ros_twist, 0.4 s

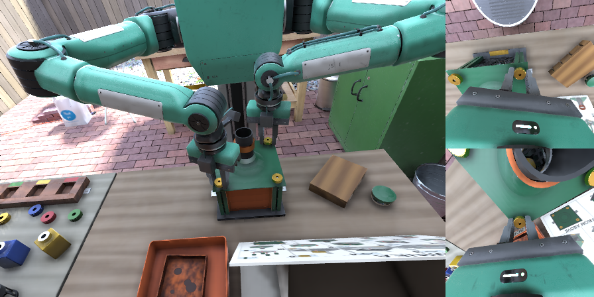R 548 -67 967, 0 0 -100, 41 91 0, 25. L 403 78 966, 0 0 -100, 28 96 0, 25. Base. Camera 912 -6 1392, -75 -8 -65, 0 99 -12

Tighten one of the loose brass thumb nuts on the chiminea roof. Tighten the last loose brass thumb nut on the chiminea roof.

right_twist: {linear: {x: 0.000, y: 0.000, z: 0.000}, angular: {x: 0.01, y: 0.01, z: -2.05}}
right_gripper: {position: 0.000}
left_twist: {linear: {x: 0.002, y: -0.001, z: 0.000}, angular: {x: -0.01, y: 0.00, z: -2.05}}
left_gripper: {position: 0.000}
cmd_vel: {linear: {x: 0.000, y: 0.000}, angular: {z: 0.000}}
